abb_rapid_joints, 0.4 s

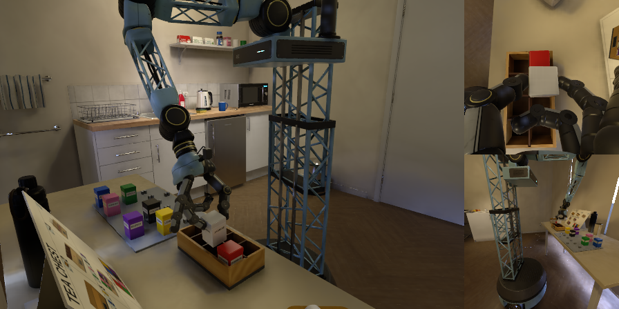R joints 1 84 36 107 2 0 -12, 461 442 150, -19 57 -80, 96 28 -3, 42, tips 0 -32 176, 30 115 165, 0 34 179, -30 -26 119. Torso joints 827. Base. Camera 648 1061 481, -35 -90 -25, -93 37 -2
MoveAbsJ [1.5,84.0,36.3,106.9,2.1,-0.1,-11.6], vmax, fine, tool0;
g_MoveTo 42.5;
Set_thumb [0.0,-31.5,175.6];
Set_index [30.3,115.4,164.5];
Set_middle [0.0,34.3,178.7];
Set_ring [-30.3,-25.5,118.9];
Set_torso [826.8];
Set_base [0.0,0.0,0.0];

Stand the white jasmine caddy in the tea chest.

MoveAbsJ [-0.1,85.1,35.5,105.2,2.4,-0.5,-11.4], vmax, fine, tool0;
g_MoveTo 28.1;
Set_thumb [0.0,-19.6,172.3];
Set_index [30.3,116.0,164.0];
Set_middle [0.0,18.9,175.3];
Set_ring [-30.3,-25.2,119.1];
Set_base [0.2,0.0,0.0];
